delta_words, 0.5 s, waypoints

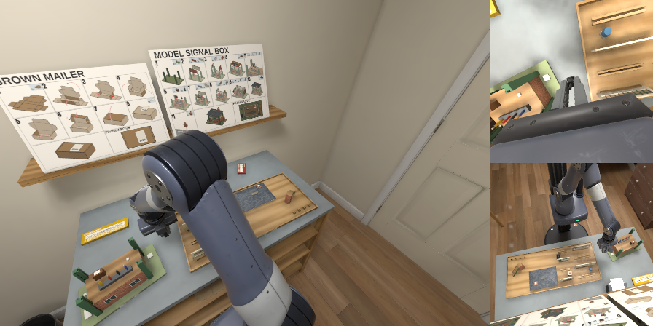R -301 630 381, -8 99 14, 85 -1 53, 13. Base. Camera 755, 0 62 79, 100 0 0

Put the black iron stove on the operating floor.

R left 97 up 3 near 67 ccw 7 close 5 B500500500
